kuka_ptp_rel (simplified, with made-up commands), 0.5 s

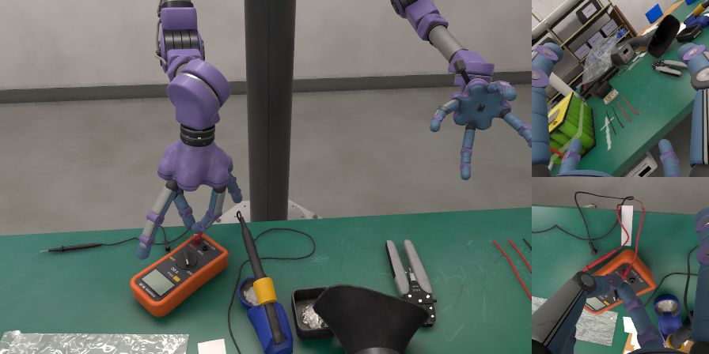R joints 28 4 81 41 -127 5, 661 -329 87, 12 -14 -98, 79 61 1, 0, tips 0 -9 178, 128 0 171, 0 7 177, -124 0 173. L joints -14 31 98 132 -27 7, 625 316 156, 89 -46 -7, -45 -88 13, 195, tips 0 110 179, 110 0 179, 0 -110 179, -110 0 179. Camera 1329 -362 723, -76 20 -62, 25 97 0

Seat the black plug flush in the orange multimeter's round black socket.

R: PTP_REL {A1 -6.23, A2 4.59, A3 7.87, A4 2.84, A5 6.06, A6 -20.43}
R: GRIP(21.2)
R: SET_thumb({thumb_x 0.0, thumb_y -7.4, thumb_z 1.1})
R: SET_index({index_x 8.9, index_y 0.0, index_z -6.6})
R: SET_middle({middle_x -0.8, middle_y 9.8, middle_z 3.0})
R: SET_ring({ring_x -10.1, ring_y 0.0, ring_z -8.0})
L: PTP_REL {A1 0.01, A2 -0.02, A3 0.00, A4 -0.05, A5 -0.02, A6 0.04}
